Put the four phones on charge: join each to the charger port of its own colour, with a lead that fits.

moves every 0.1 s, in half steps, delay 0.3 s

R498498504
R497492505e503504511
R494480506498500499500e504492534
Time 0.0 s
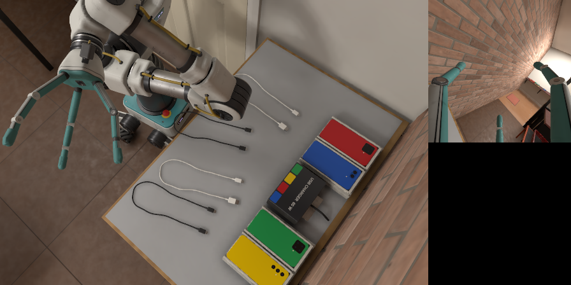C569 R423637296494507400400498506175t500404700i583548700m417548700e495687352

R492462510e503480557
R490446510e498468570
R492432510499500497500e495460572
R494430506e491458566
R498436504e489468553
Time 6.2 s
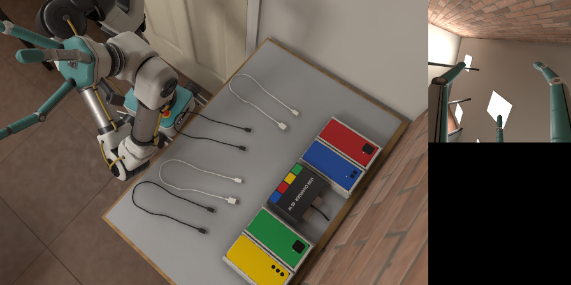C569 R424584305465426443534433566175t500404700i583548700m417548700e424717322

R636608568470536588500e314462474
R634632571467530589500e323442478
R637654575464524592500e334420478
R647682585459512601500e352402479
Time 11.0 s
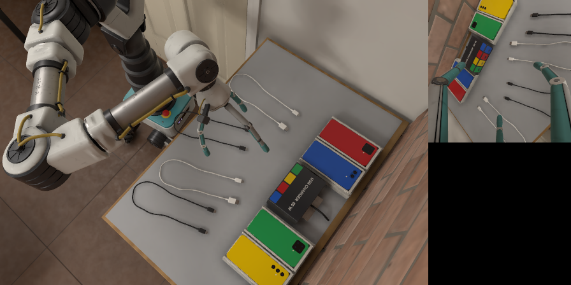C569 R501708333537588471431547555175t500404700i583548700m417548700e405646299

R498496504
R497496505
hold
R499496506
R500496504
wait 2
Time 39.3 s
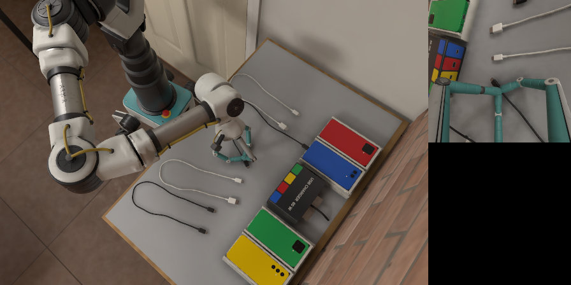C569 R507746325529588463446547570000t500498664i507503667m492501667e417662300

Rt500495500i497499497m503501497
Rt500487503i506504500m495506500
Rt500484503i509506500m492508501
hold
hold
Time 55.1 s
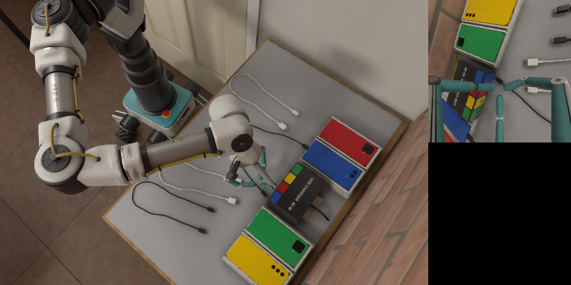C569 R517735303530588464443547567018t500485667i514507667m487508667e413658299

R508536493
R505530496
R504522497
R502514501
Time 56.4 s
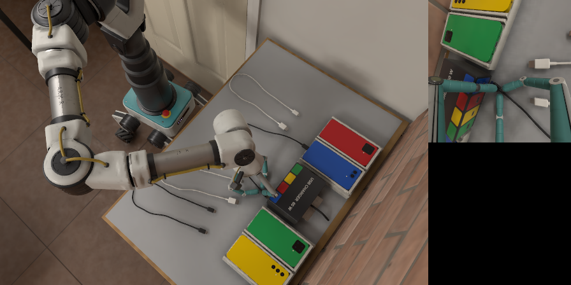C569 R520746300531588465442547567013t500488667i512506667m489507667e414663299

R501502503t500501500i499500500m501500500
R501506503t500503498i495498497m504498497
R502510501t500506495i491496494m508496494
R499512502t500508495i489495493m511494493
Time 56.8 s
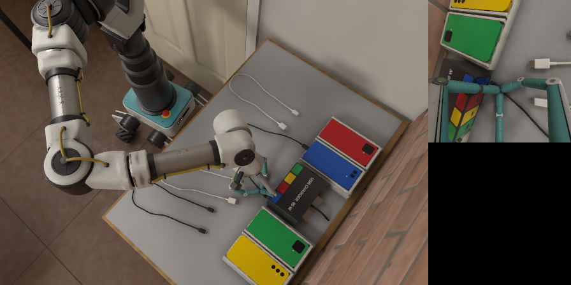C569 R520746300531588465442547567003t500494667i508504667m492504667e414663299

hold
Rt500505497m510496494
hold
hold
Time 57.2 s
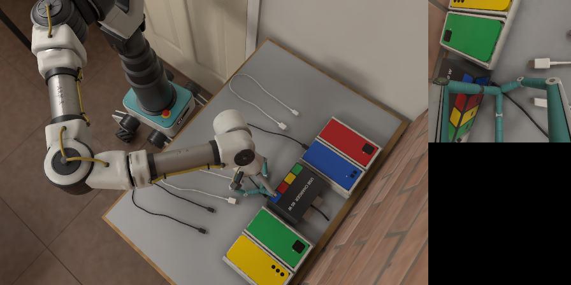C569 R520747301531588465442547567000t500497664i508503666m492503666e414664299

hold
R500504500
R500498500
R499492502
R498486504e492490498
R494476506
R490468510500498500500
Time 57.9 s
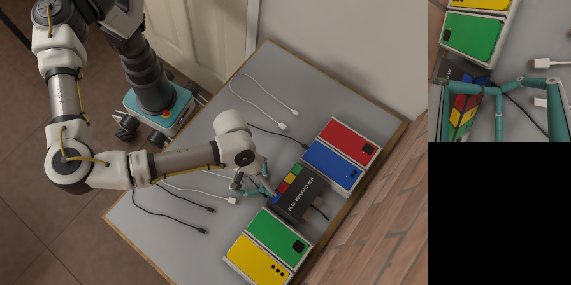C569 R519747301531589465442546567000t500497664i508502666m492502666e414664299

R485468515500490500500
R483472514502480501500
R483474514502474501500
R484476512502474501500
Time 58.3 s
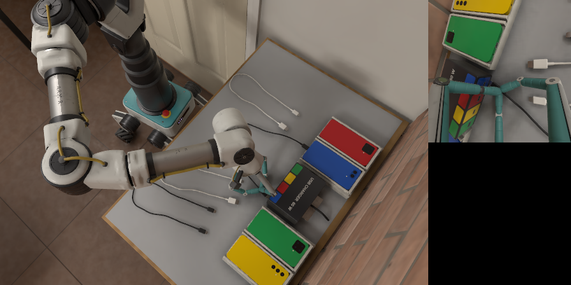C569 R519745301531588465442547567000t500498664i508502666m492503666e414662299

R490482510502482501500
hold
hold
hold
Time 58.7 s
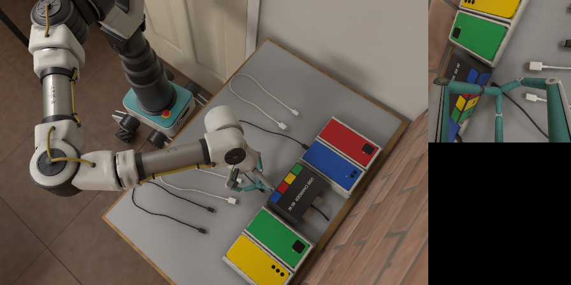C569 R517740303534589469434546560000t500498664i508502666m492503666e408660298

hold
hold
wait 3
R503502499498500499500
R509506496496500498500
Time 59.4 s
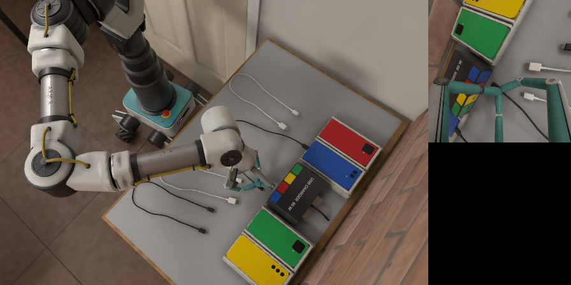C569 R516739304535589471432545557000t500498664i508502666m492503666e407660298

R514510492
R515510490496502498500
R514506492
R513500493
R512498495498500499500
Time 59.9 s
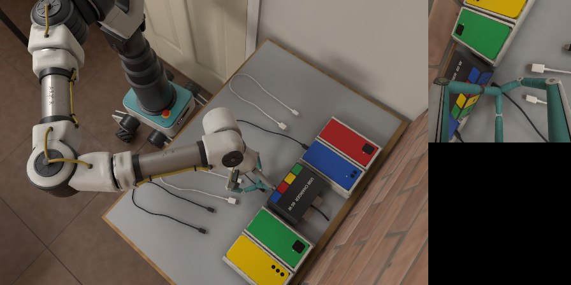C569 R518740303536589470432546557000t500498664i508502666m492503666e407661298

R510496494
R508498493
R507496495
hold
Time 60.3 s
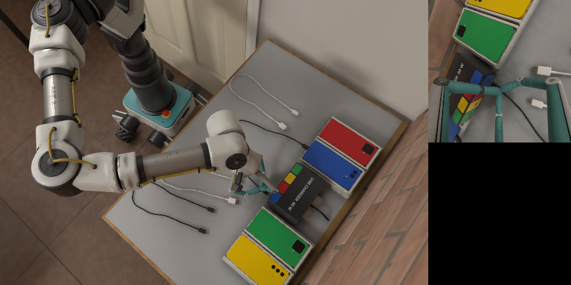C569 R520741301536588469433547557000t500498664i508502666m492503666e409661298

hold
hold
hold
hold
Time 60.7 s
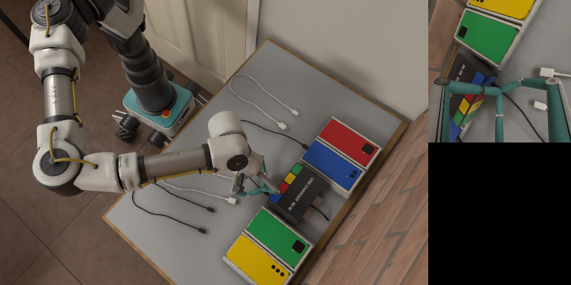C569 R520741300536588469433548557000t500498664i508503666m492504666e410661298

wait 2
R504498497t500507495i485492491m515492491
R505498496t500508495i484492490m516492490
R507498495
R508498493
hold
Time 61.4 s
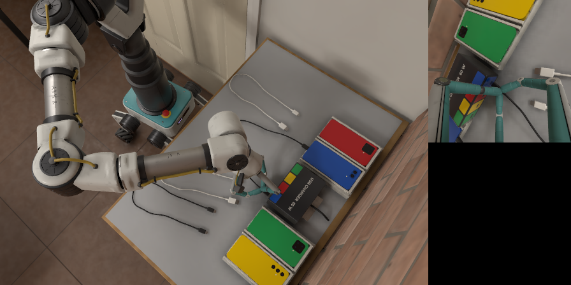C569 R521741300536588469433548556000t500499663i508504666m492504666e410661298

hold
hold
hold
hold
hold
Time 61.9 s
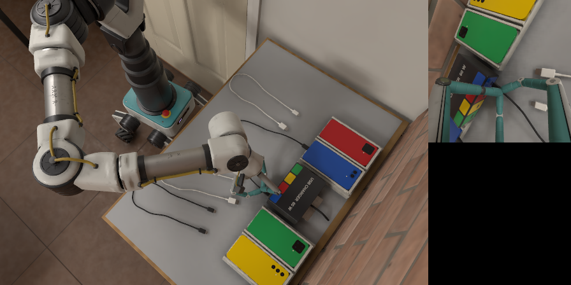C569 R521741300536588469433548556000t500500663i508504666m492505666e410662298

hold
R508498493t500510493i479488487m521488487
R511496492t500510492i478488485m522487485
R512496491
R512496491t500510492
R512498491
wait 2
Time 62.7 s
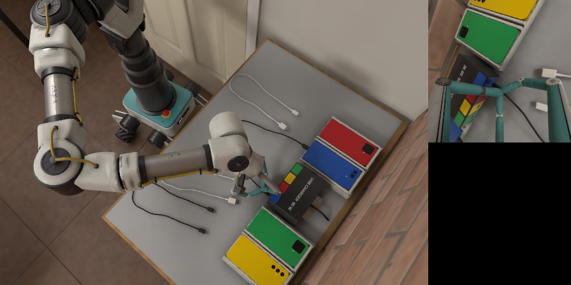C569 R521741300536588469433548556000t500501662i508505665m492504666e411662299

hold
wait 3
R510500490t500511492i477486485m523487484
R510502490
R511502488m524486484
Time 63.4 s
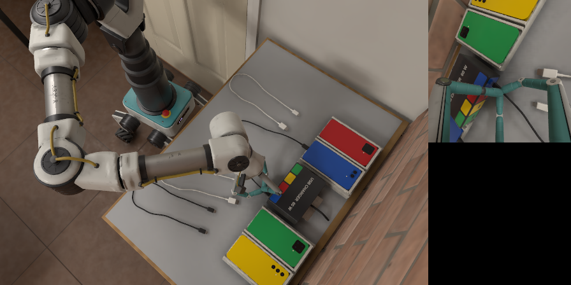C569 R522741300537588469433548556000t500501662i508505665m492505665e411662299

R511502488
R512502486
R510500490
hold
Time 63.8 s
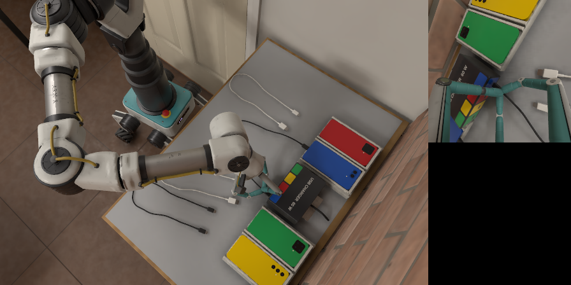C569 R522741299537588469433548556000t500501662i508505665m492505665e411662299

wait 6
R507498495t500508494i479488487m521488487
R503498499t500506496i481489489m519489489
R499498502t500505497i483490491m517490491
R495498504t500504497i484491491m516491491
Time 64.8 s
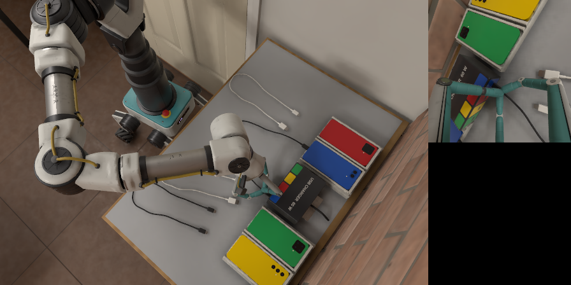C569 R522741299537588469433548556001t500502661i508505665m492505665e411662299

R495498504t500504498i485492492m515492492
hold
Rt500504497i486494492m514494492
Rt500504497m514494492
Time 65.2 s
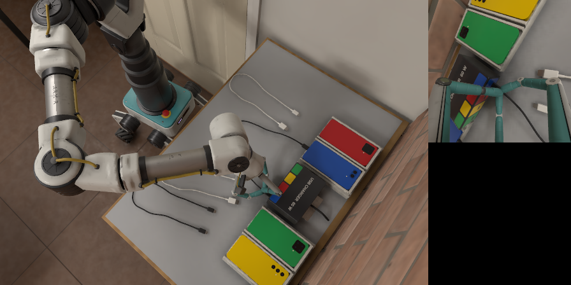C569 R522741299537588469433548556000t500500662i508503666m492503666e411662299

hold
Ri487494493
Rt500504498m513495493
Ri487495493
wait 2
Rt500502499i489496494m511496494
R498498504t500494501i496500497m504500497
R495496504t500486503i505505500m495505500
R494494506t500484504i508507501m492507501
R488484509i509507502m491507502e492490498
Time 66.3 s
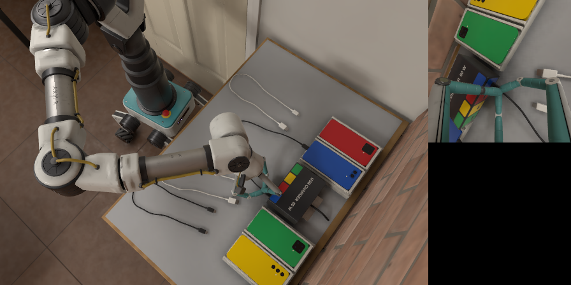C569 R521741299536588469433548556000t500499663i508502666m492502666e410662299

R484472512i505503501m496503501
R472462510500498500500i501501501
R457456504502496501500
R435462494504490502500
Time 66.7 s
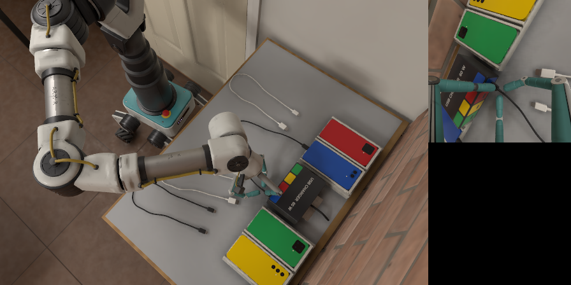C569 R521741300536588469433548557022t500483667i515509667m485508667e410661298

R411472483507484504500
R394484477509480505500
R385490474509476505500
R383494473509476505500
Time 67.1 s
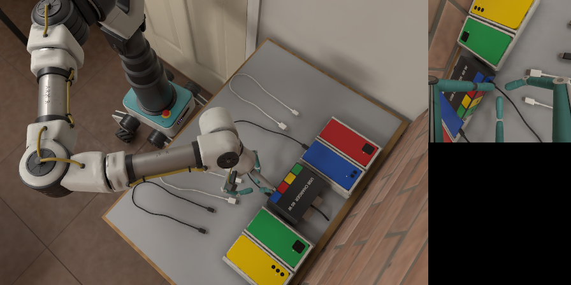C569 R515735300537588470431547555024t500482667i516510668m484509667e403659297

R387496473509478505500
R397498476509482505500
R411498479507486504500
R429500484503490504500
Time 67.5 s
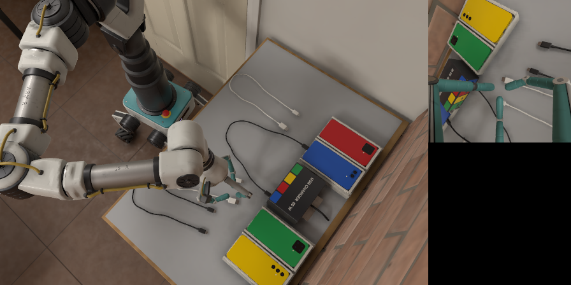C569 R497733296538590479424543549024t500482667i516510668m484509667e382660297

R448500487
R469500494
R485498499
R496498503502500501500
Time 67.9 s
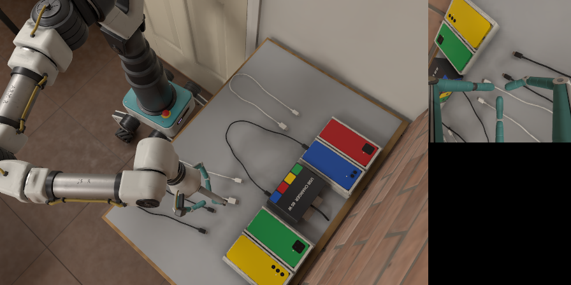C569 R481734293537592486419540543024t500482667i516510668m484509667e366661300

hold
hold
hold
hold
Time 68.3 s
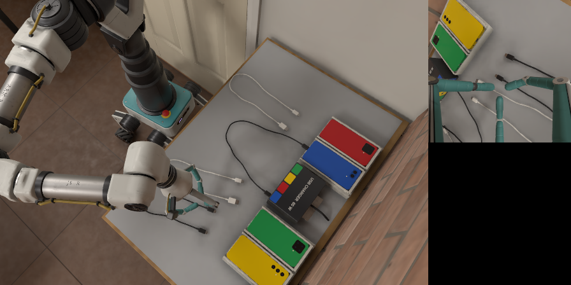C569 R477734292537592486418539542024t500482667i516510668m484509667e362661301

R500508500500498500500
R505522496500494500500
R507536492500490500500
R510542490499488497500
R509544491499490497500
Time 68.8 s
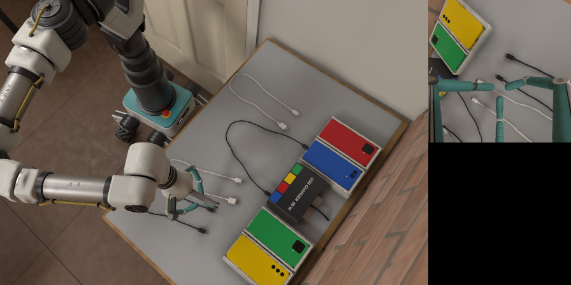C569 R478734292537592487418539542024t500482667i516510668m484509667e362661301

R507540495498492499500
R506534497500496500500
R505526498
hold
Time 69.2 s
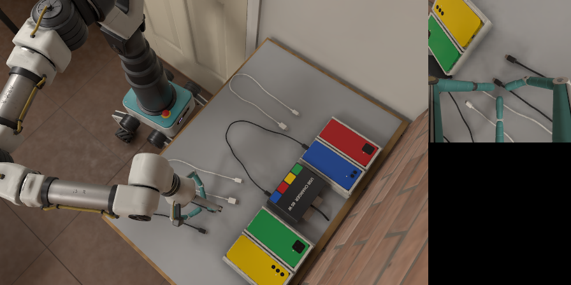C569 R479742290538592489416539537024t500482667i516510668m484509667e363662301

hold
hold
R501502503t500503500i498499500m502499500
R500504504t500505500i496498500m504498500
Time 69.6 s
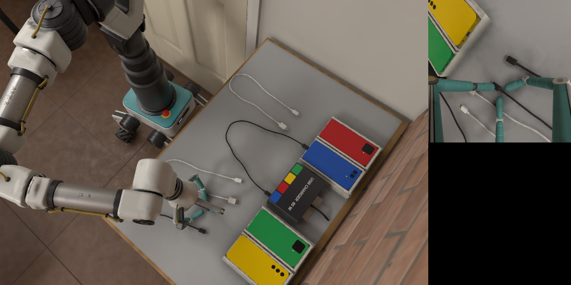C569 R480746289538592490415539536024t500482667i515509667m484509667e365663300

Rt500505500
Rt500505500i497498501m504498500
Rt500505500i497499501m504498500
R501500503t500505500i497499501m504498500
R501502503t500505500i497499501m504498500
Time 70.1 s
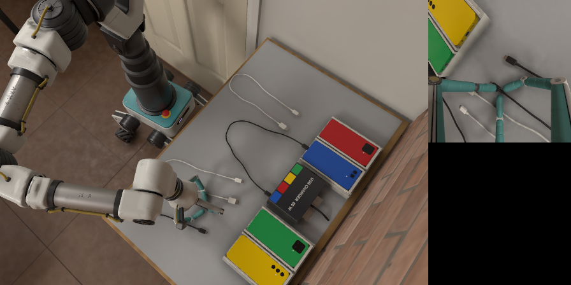C569 R480746289538592490415539536015t500486667i512506666m487508667e365663300

R501506503t500505500i497498501m504497500
R498510504t500504501i496498501m504497501e503494499
R498514504t500504500i500500501m499500500e503496499
Rt500501499i497499498m503498498
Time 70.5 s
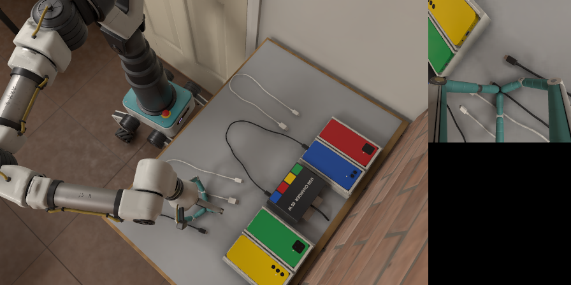C569 R480746289538592490415539536005t500492667i508505667m492505667e365663300

Rt500504497i493496496m507496495
Rt500508496i489494494m511494493
Rt500508496
Ri489495494
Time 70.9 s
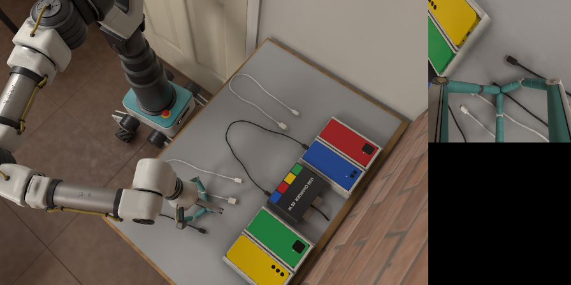C569 R480746289539592490416540536004t500494667i508504668m492505668e365662300

Rm511495493
hold
hold
R501504503
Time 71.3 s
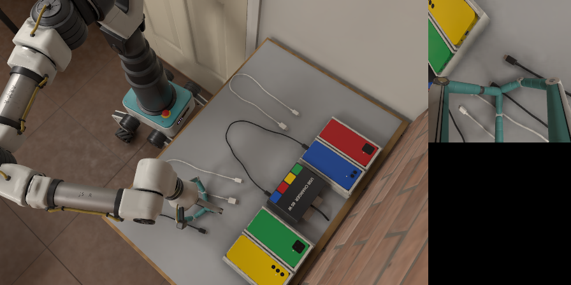C569 R480747289538592489415539536000t500498663i508502666m492503667e365663300

R501500503
R501494503
R501486503
R500476504
R502466505t500502500i492498497m508497496
R503462506
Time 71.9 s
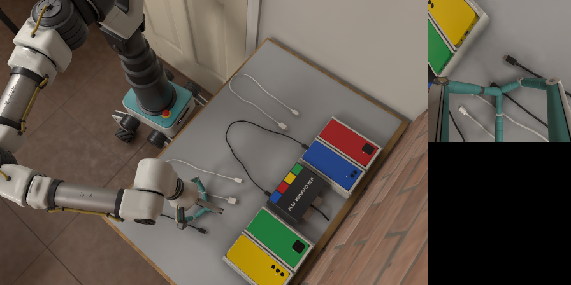C569 R480747289537592490415539536000t500498663i508503666m492503667e366663300

R505462507
R505474507i492497496m508496495
R503484506
hold
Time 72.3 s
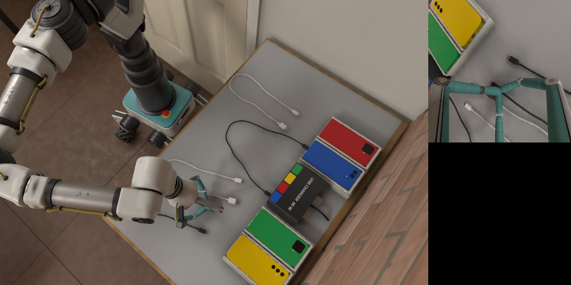C569 R481742290538592490415539536000t500497664i507503666m492503668e365662300

Rt500503499
hold
hold
Rm509496495
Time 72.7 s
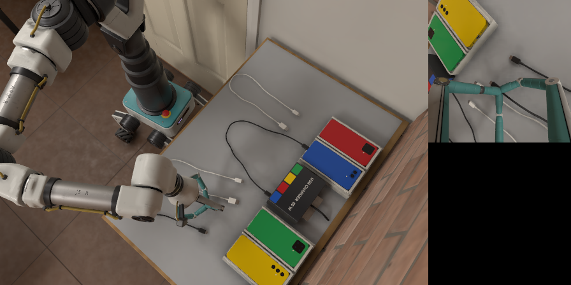C569 R481740290538592490415539536000t500497664i507502666m492503668e365661300

hold
hold
R512492511498502499500
R530488521498504499500
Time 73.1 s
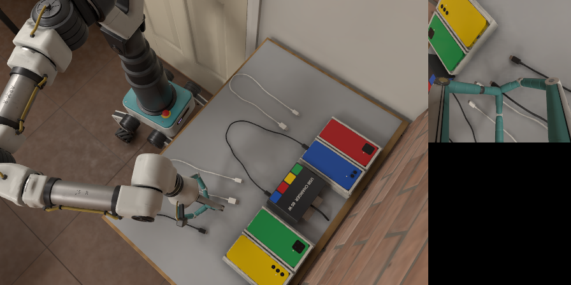C569 R481740290538592490415539536000t500497665i507503666m493503668e365661300

R550482534496508498500
R566478545495510497500
R583478557492516493500
R593478567490520492500
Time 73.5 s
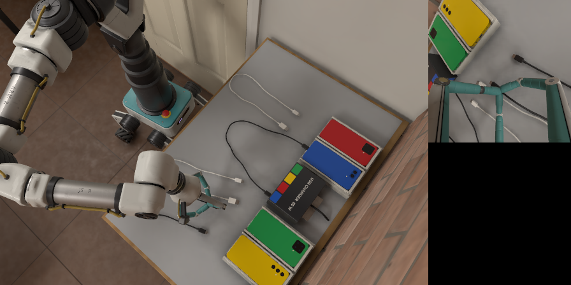C569 R483739291538592489416539537000t500497665i507502666m493503668e367661300

R604484577489524492500e616488488
R608490582487526491500e631488494
R608496582488526489500e640490503
R605502575490526490500
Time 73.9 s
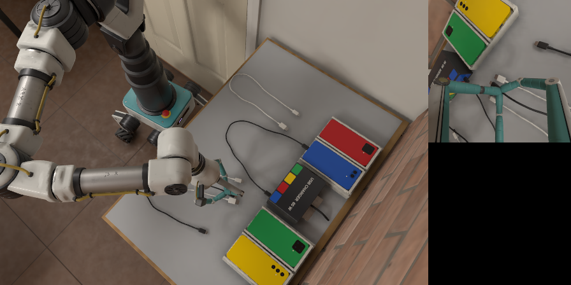C569 R497736300540590482421544543000t500497665i508502666m493503668e379660297

R595510563490520492500
R585516549494516494500
R568520535
R550518521497506496500
